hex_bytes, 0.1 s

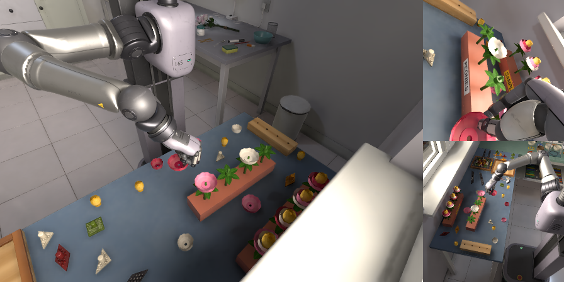R -36 417 345, -3 100 2, 100 3 -9, 0, tips 12 33 104, 14 46 105, 5 37 59, -8 34 53. Base. Camera 549, 4 70 71, 100 -6 0

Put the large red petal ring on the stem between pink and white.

7F986D7BA84C8268DAFFF800800800800800800800800800800800800800800800
